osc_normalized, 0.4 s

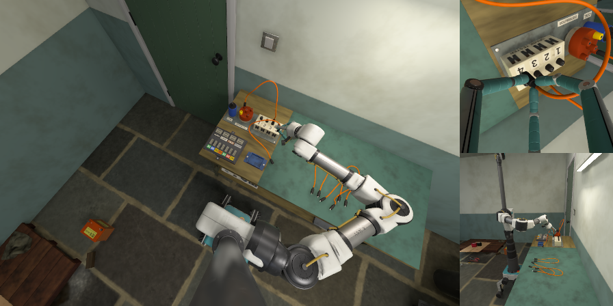R 616 10 176, 40 44 -80, 60 54 59, 12, tips 0 -21 200, 8 0 196, -9 0 196. Base. Camera 42 19 1070, 32 18 -93, 47 -88 0

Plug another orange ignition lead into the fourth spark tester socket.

[0.254, 0.029, -0.092, 0.050, -0.008, -0.052, 0.86, 0.000, 0.000, 0.000, 0.000, 0.000, 0.000, 0.000, 0.000, 0.000, 0.000, 0.000, 0.000]
